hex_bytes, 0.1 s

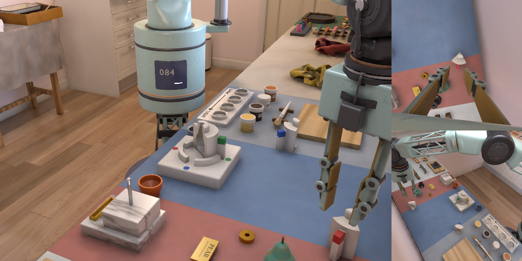R 259 424 541, -1 100 2, 70 2 -71, 44. Base. Camera 558, 0 46 89, 100 0 0

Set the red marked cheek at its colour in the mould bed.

805804800800800800BFB800800800
